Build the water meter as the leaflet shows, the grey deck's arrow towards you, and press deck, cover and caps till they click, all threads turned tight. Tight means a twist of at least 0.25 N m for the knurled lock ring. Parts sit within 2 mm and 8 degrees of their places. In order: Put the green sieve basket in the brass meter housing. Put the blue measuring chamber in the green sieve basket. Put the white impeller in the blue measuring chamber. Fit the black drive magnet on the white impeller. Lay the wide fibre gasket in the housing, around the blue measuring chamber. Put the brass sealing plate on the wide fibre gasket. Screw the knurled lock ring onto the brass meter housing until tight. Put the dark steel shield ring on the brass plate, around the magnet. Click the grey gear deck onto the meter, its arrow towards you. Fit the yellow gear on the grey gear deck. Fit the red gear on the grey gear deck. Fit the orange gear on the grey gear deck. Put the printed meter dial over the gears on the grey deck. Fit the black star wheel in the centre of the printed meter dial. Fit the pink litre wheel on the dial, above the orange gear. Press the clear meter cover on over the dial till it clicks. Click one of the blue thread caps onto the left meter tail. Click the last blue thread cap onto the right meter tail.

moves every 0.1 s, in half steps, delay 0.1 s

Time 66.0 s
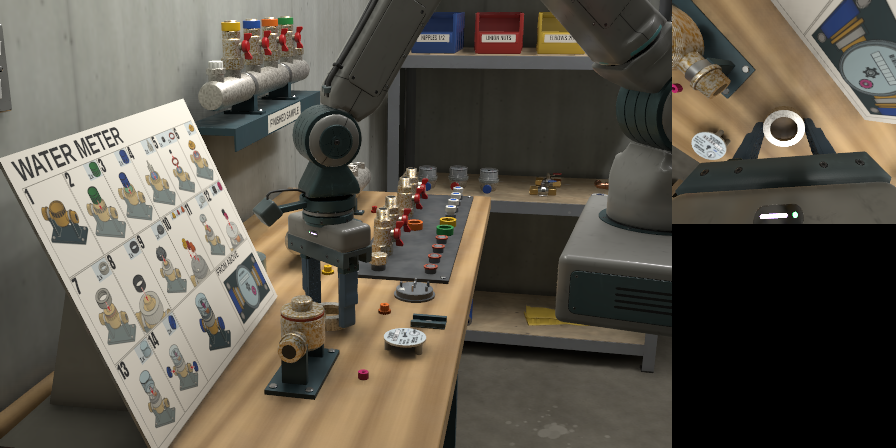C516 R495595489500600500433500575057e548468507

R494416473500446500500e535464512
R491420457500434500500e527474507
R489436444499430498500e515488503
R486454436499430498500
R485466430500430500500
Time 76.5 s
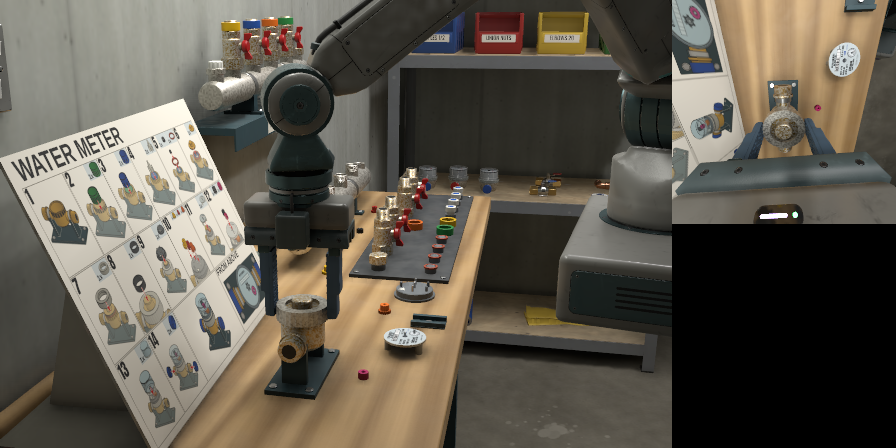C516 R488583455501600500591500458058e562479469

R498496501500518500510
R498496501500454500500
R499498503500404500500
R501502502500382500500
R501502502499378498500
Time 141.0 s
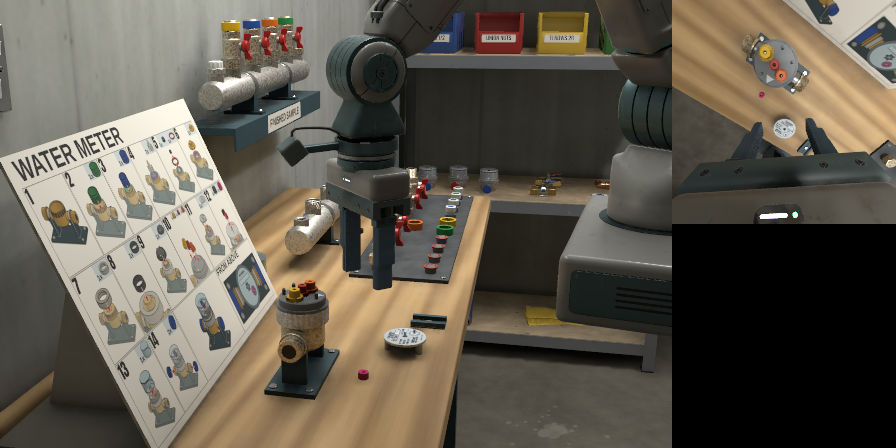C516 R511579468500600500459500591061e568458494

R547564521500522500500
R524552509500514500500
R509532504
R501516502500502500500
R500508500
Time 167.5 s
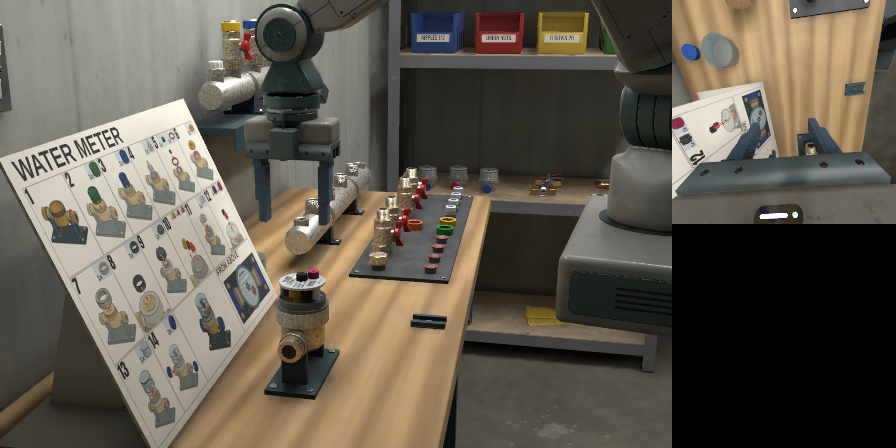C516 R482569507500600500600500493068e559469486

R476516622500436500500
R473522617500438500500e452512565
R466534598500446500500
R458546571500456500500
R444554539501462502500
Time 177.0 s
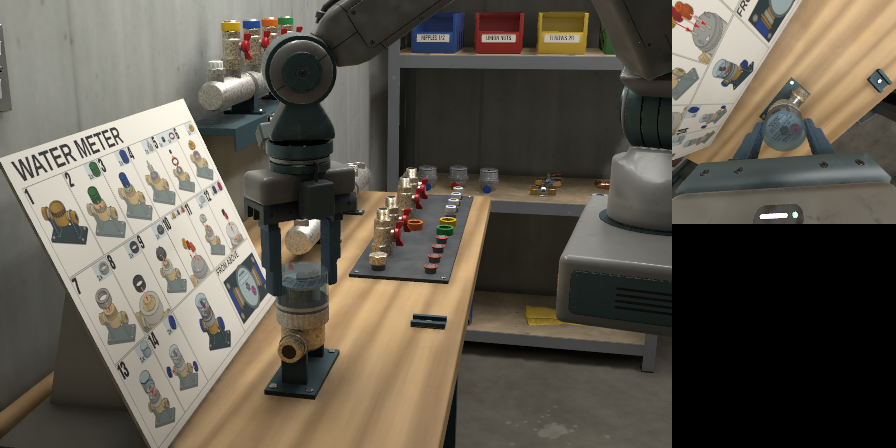C516 R488575455499600500585500553057e564474472

hold
hold
R500500500
hold
hold
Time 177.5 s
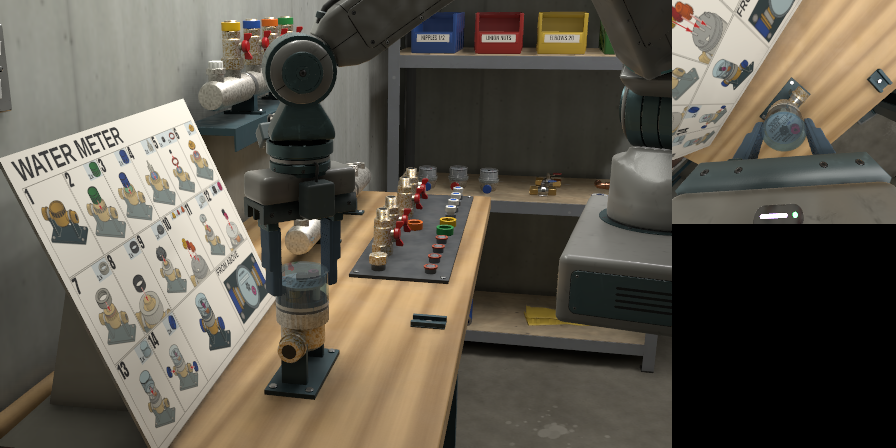C516 R488575455499600500585500553057e564474472

hold
R500500500500500500510
R500500500500500500505
hold
hold
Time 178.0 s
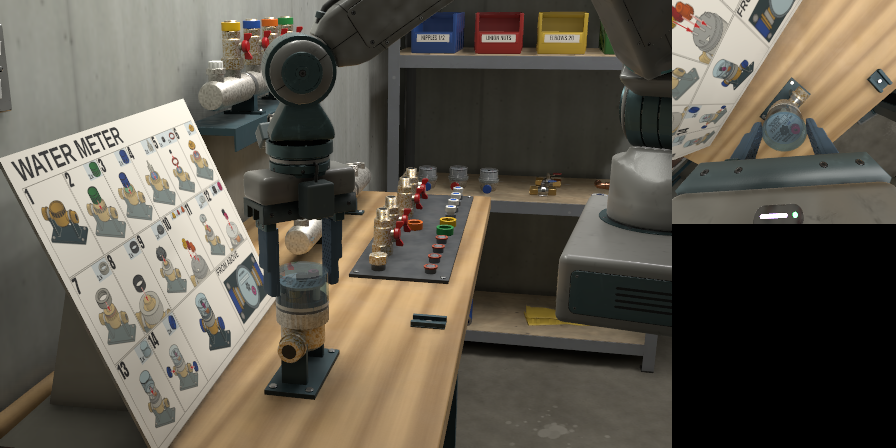C516 R488575455499600500585500553062e564474472

hold
hold
R501482502
R498466508
R489456537500496500500
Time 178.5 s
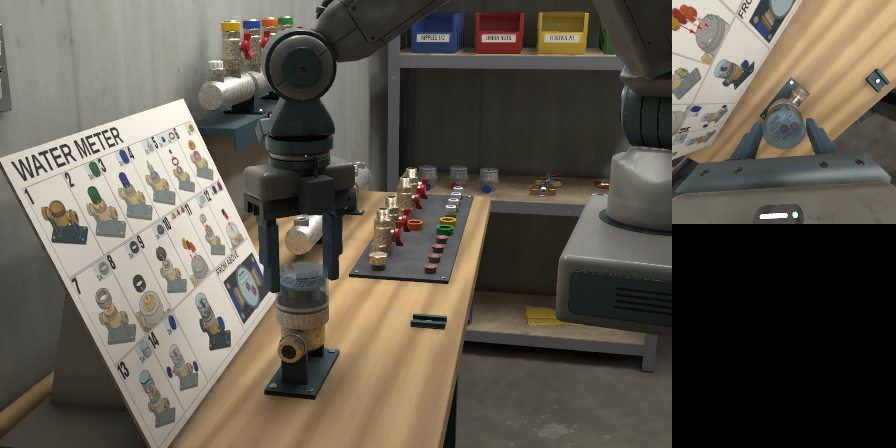C516 R488571456499600500585501553062e565473473

R480456569502490499478
R476460599503488501500
R483468614503486501500
R494478621501482502500
R503484625502480503500
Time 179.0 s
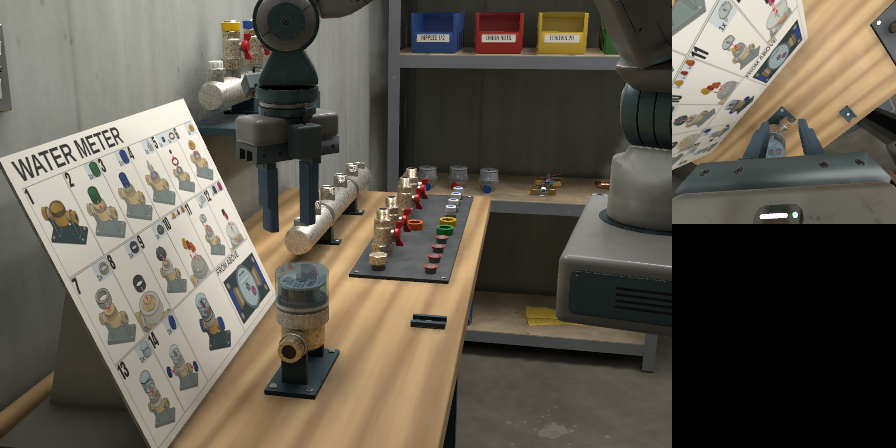C516 R484562481498600502578500563040e564465486

R514490624504480502500e510468550
R522494621504480502500e511472547
R525496619504480502500
R526496621504478502500
R527496623504476502500
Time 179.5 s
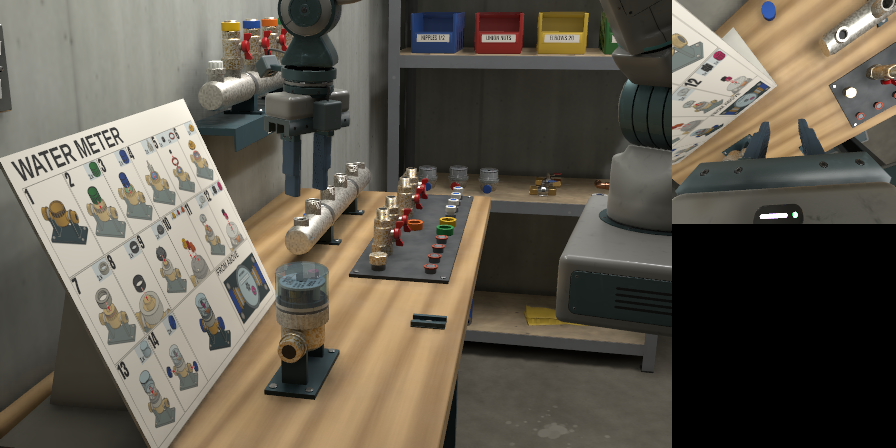C516 R489560514495600504564500577040e567457500

R524498622504476502500
R522500621503476505500
R517502622503478505500
R511506623504478502500
R505512622504476502500
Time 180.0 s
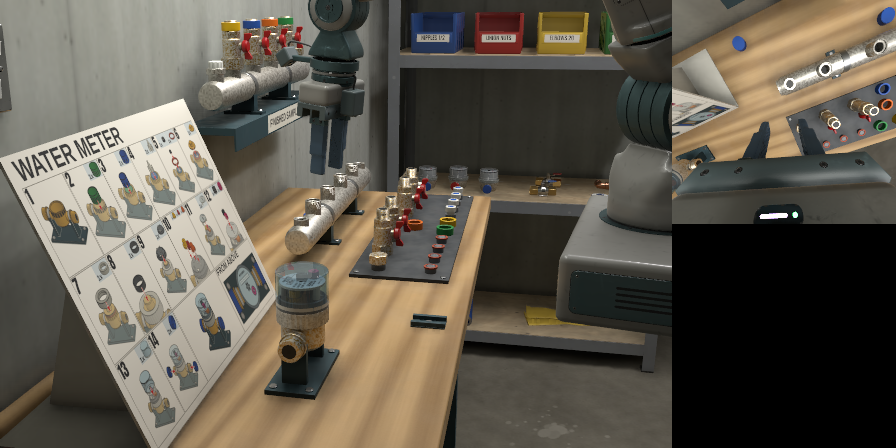C516 R494561551490599505544500590040e567453516

R499516623502476503500e471512554
R495518623500478504500e466518557
R492520622503478505500
R491522621503478505500
R491520621502480503500
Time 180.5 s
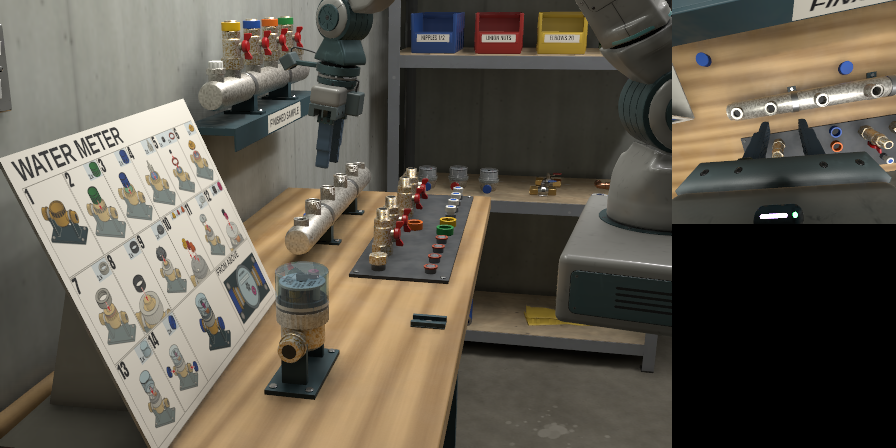C516 R493566580486599504526500596040e558458533

R491522621500482504500
R491522621500482504500
R490526619502484503500
R482546605502488503500
R476568586501492502500
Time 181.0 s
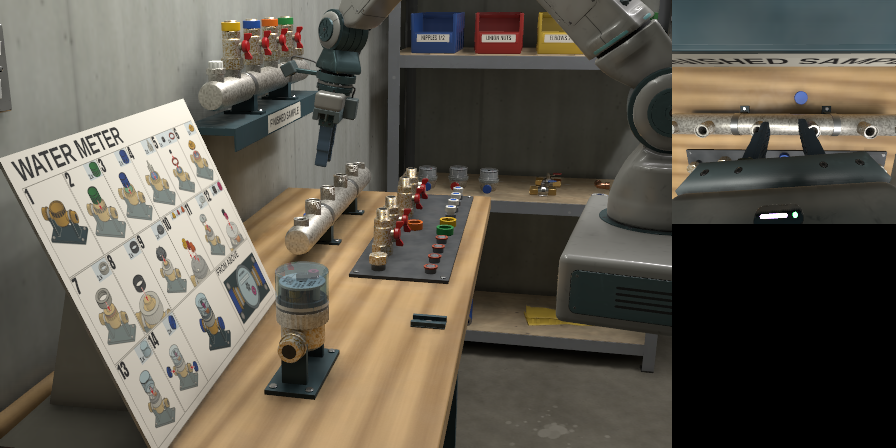C516 R490573612483598502511500599040e551470555

R471580549501496502500e457568546
R471578514
R479556496
R488532495
R495516499500500500500
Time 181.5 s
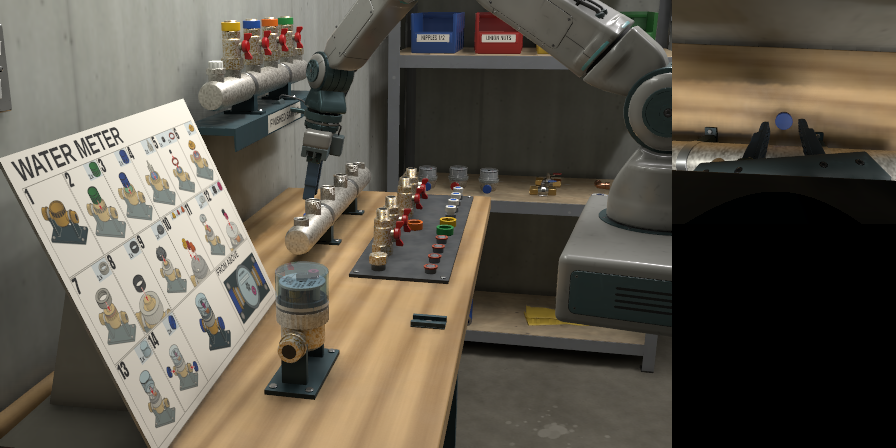C516 R484590618482598502510500600040e543483562

R496508498
R499504498
hold
hold
hold
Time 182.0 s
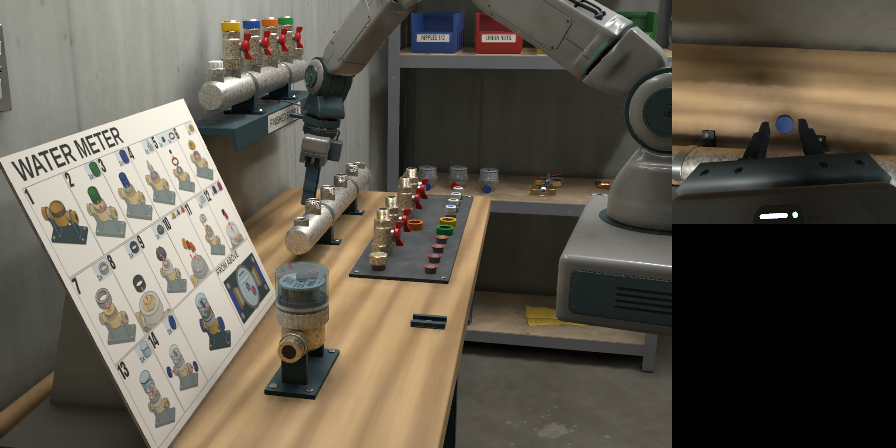C516 R483591618482598502509500600040e542484562

hold
R500510500
R502522499
R500532500
R498534501
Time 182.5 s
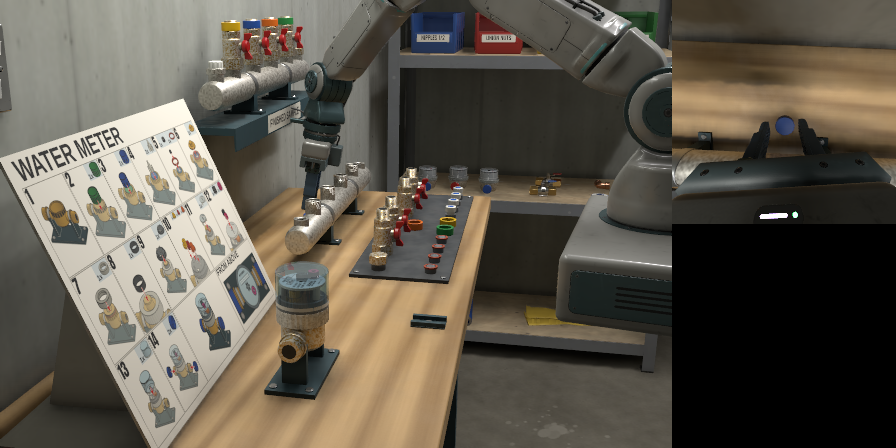C516 R483596617482598502509500600040e541486563

R498528501
R500518500
R500506500
R500502500
R500500500500500500473
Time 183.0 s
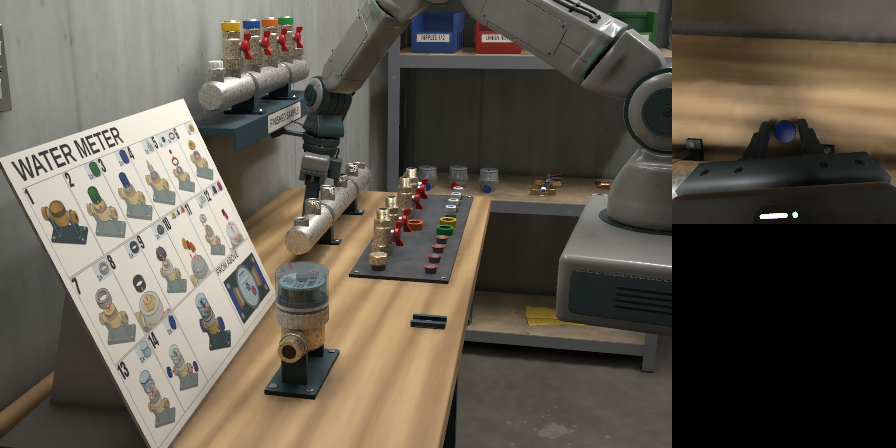C516 R483600617482598502509500600040e540488565

hold
hold
hold
hold
hold
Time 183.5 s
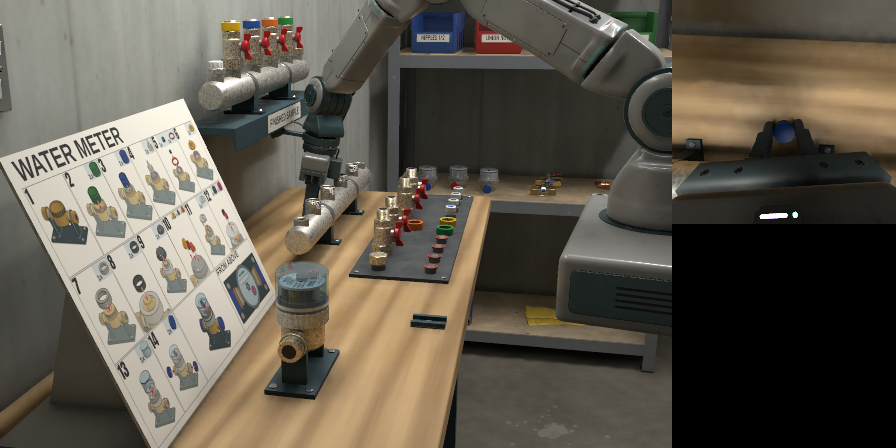C516 R483600617482598502510500600030e540488565

R500484500
R502466499
R500448496501500506500
R498438492500500512500
R502436487501500513500
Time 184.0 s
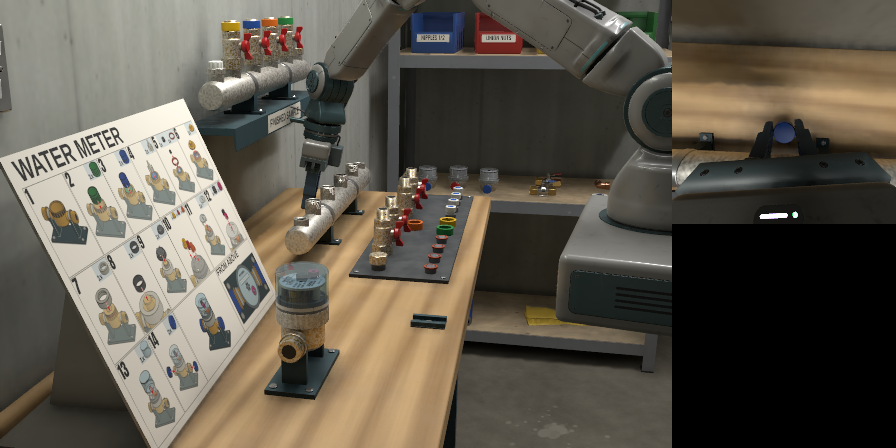C516 R483590617478597502510500600030e544481563

R510440481502500511500
R516444472500504504500
R523446468498508497500
R528452461496512486500e507470445
R529458451496516477500
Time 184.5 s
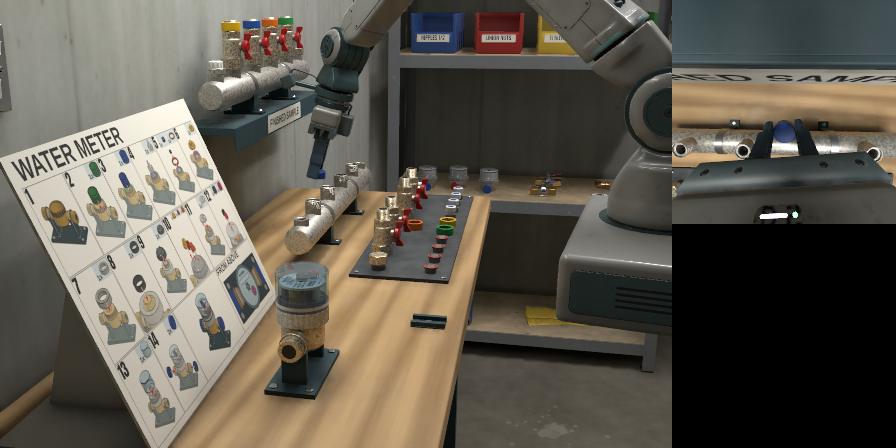C516 R488575609477597503515500599030e551469554

R530472425493524465500
R535486397489530458500
R532504380486536455500
R528516373482542457500
R525522370479546459500
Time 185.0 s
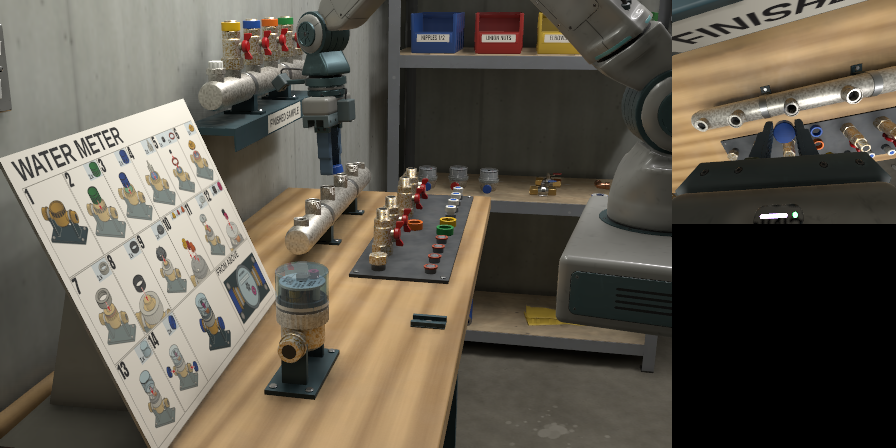C516 R497573579515599491547501588030e546469536

R524522369477548460500e469528458
R522522365474548462500
R521522363468550465500
R519520364463550468500
R516520364460552470500
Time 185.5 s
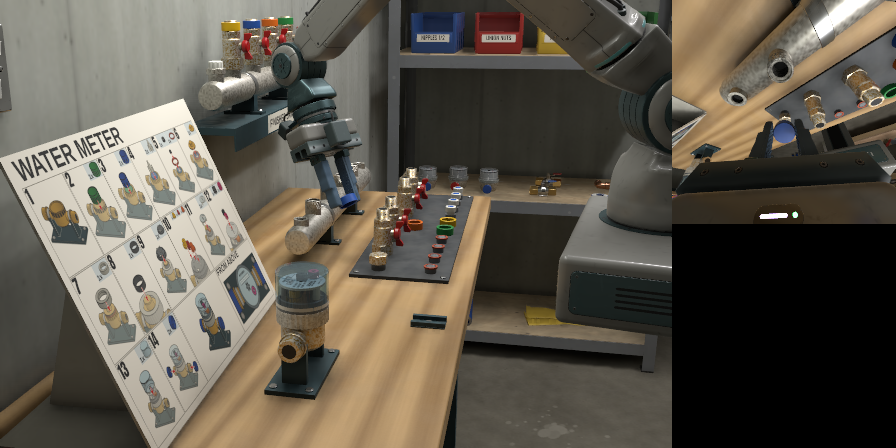C516 R502578543533583455581500559030e540475529

R513520363457552474500e486516499
R512518364457552478500e487514498
R510516365456550484500e492510502
R506516367456548488500e491512505
R501516370458548492500e489516504
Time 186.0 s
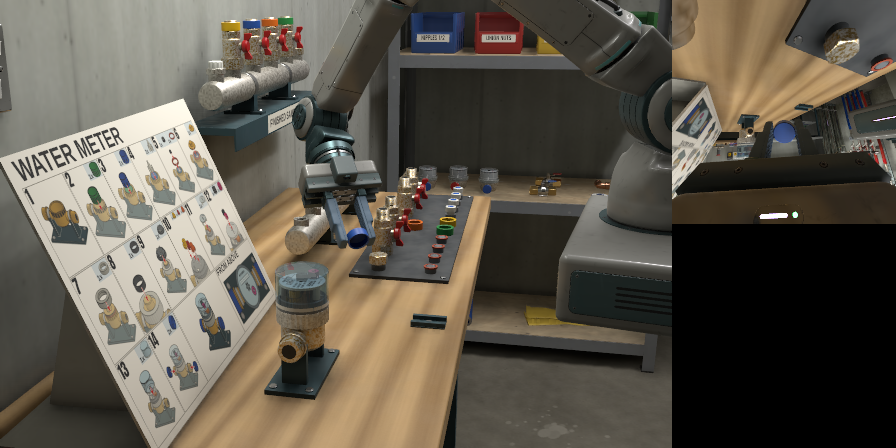C516 R505582511518556419598501522030e537478529

R495518371458546494500e482524501
R479522376460542498500e473538497
R461524384466538501500e467550491
R449524400471532503500e468552488
R448520422479526503500e471550486
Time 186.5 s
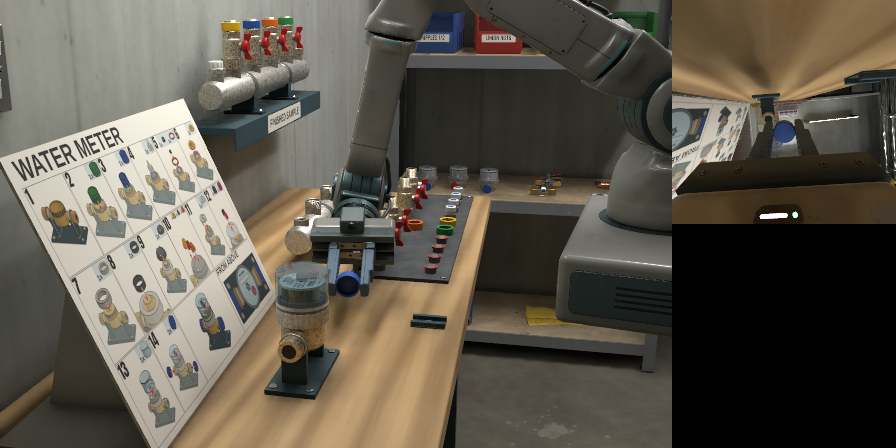C516 R497588477485524404599500484030e530488527

R461514449486518504500
R478508469492510502500
R489504485
R493502492
R496500498500502500500
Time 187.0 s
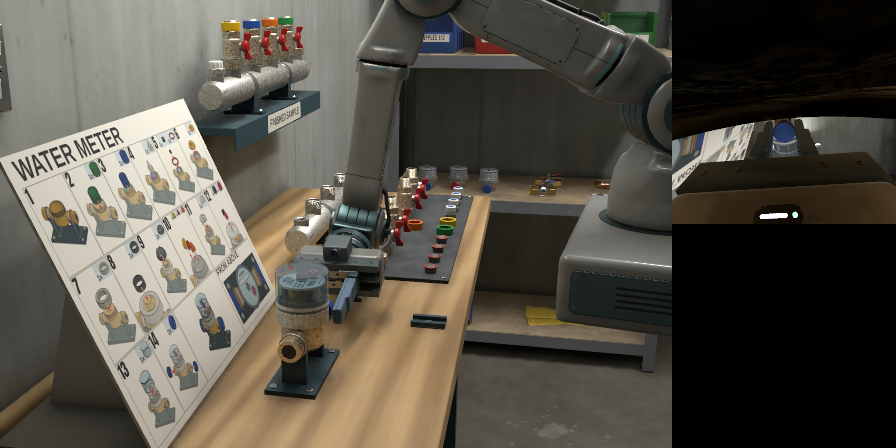C516 R492589471479518404598500478030e528494526

hold
hold
hold
hold
hold
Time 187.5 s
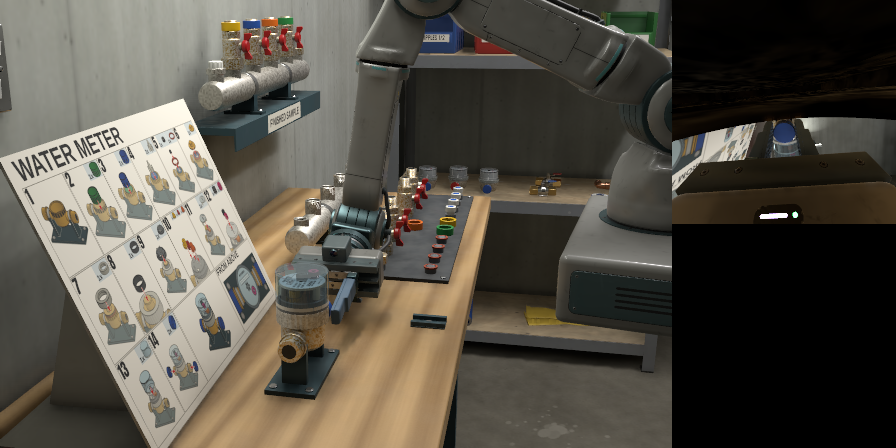C516 R492589471478518404597500477030e528494526

hold
R499500498
R500498496498500501500
R498498492
R498498492
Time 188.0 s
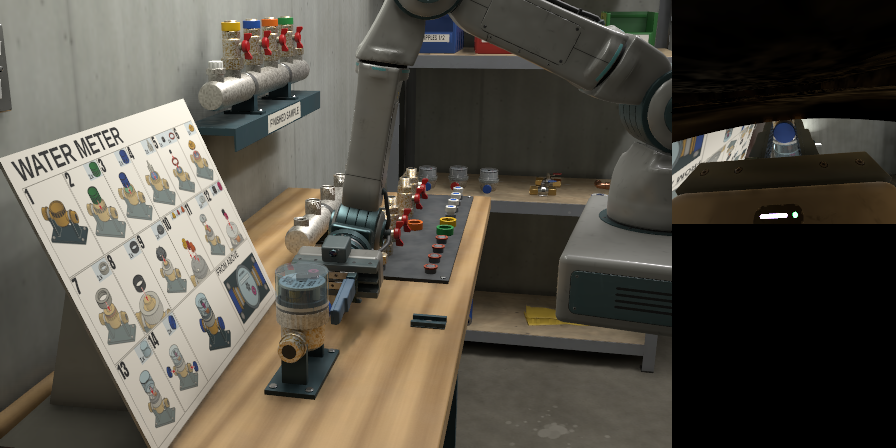C516 R491589470478518404597500477030e527494525

R498500492
R499500491
R498500489
R497500490
R499500494
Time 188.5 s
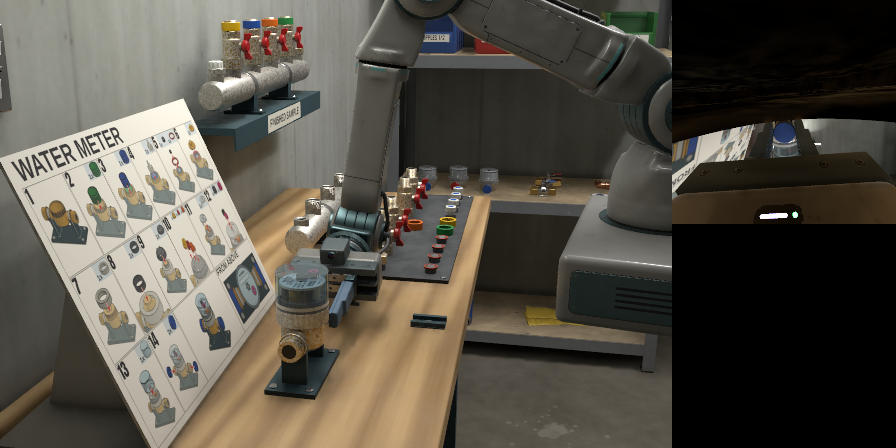C516 R491589468478518404597500477030e527494524

hold
hold
R499500494
R498500489
R496500486
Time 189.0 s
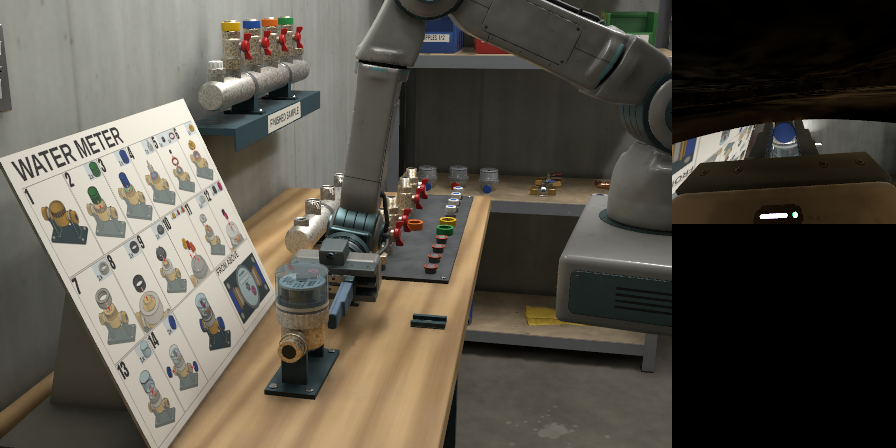C516 R491589467478518404597500477030e527494524

R496500481
R494500478
R495500475
R495500475500500500500
R495500475
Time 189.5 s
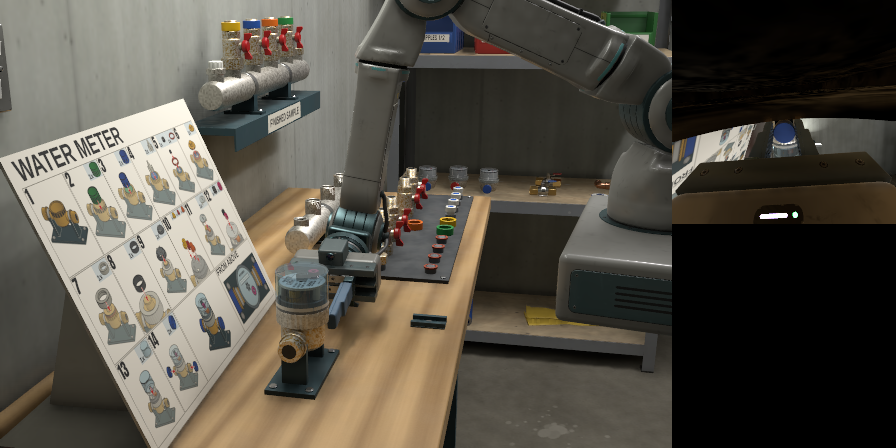C516 R491589467478518404597500477030e527494524

hold
hold
R496500481
R497500488
R499500491
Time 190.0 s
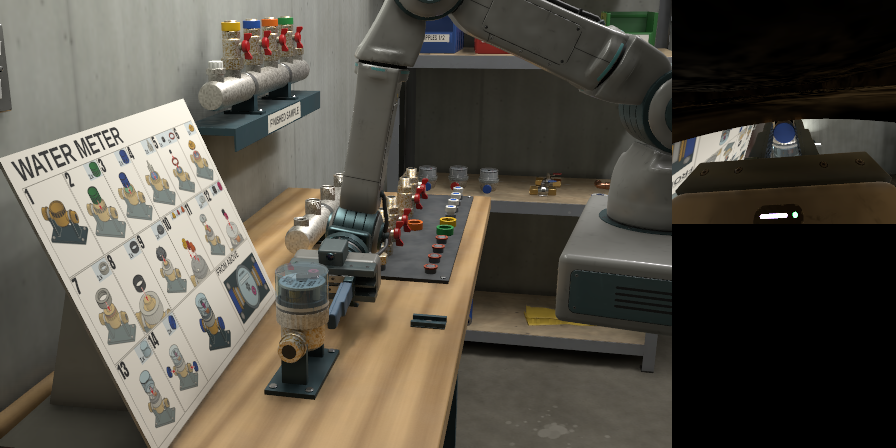C516 R491589467478518404597500477030e527494524

R500500496
R501500497
R502500499
R502500499
R501500502
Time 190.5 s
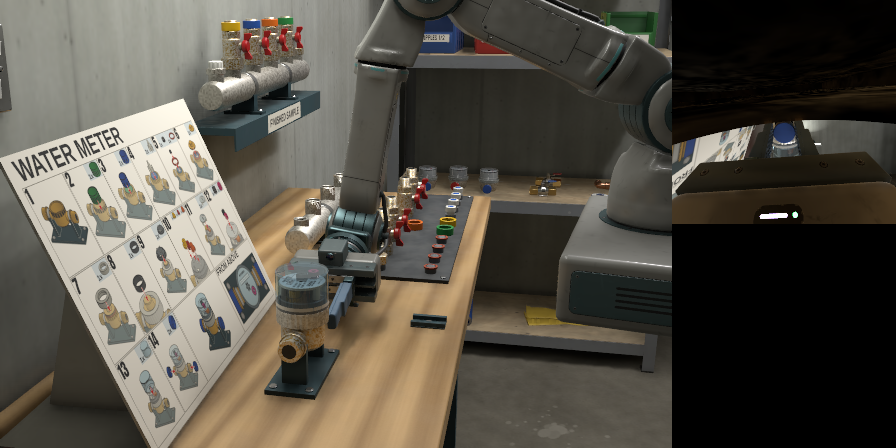C516 R491589467478517404597500478030e527494524

hold
hold
R501500502500500500510
R501500502500500500506
hold
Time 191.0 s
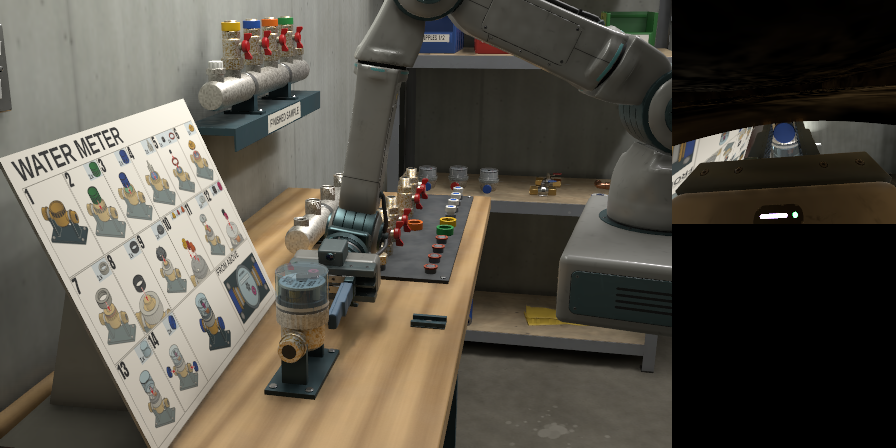C516 R491589467478517404597500478036e527494525

hold
hold
R501500497
hold
R502500499
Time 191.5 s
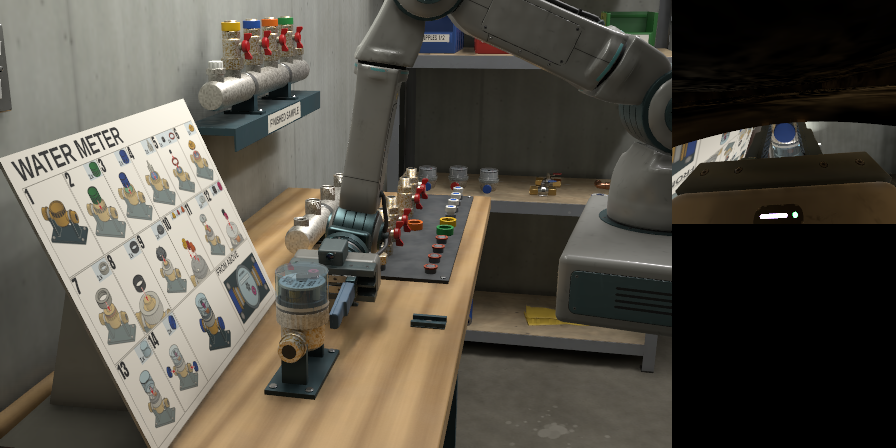C516 R491589467478517404597500478036e527494525

hold
R502498511
R504494530502502499500
R498488561507516496505e515472519
R489484597515540494500e530448524
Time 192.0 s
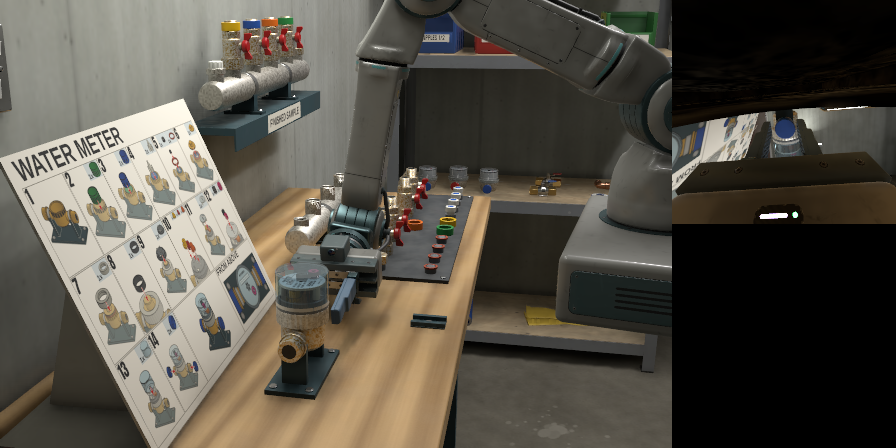C516 R491588477470521407595499469041e529491527

R480482613521558492500e540434525
R477484617522566490500e547430517
R477486612522568485500
R479488607520568482500
R469490603518568478500
